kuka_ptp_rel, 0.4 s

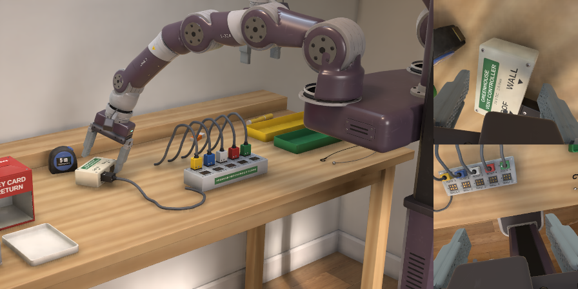R joints -35 22 16 87 0 55 35, 410 59 327, 0 0 -100, 0 -100 0, 94. L joints 16 82 6 43 -17 32 -62, 636 394 53, 24 23 -94, -81 -49 -32, 86. Torso joints 784. Camera -885 1323 715, 71 -62 -33, -65 -76 3

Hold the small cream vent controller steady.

L: PTP_REL {A1 0.29, A2 5.47, A3 -2.13, A4 -4.98, A5 0.54, A6 1.03, A7 -0.87}
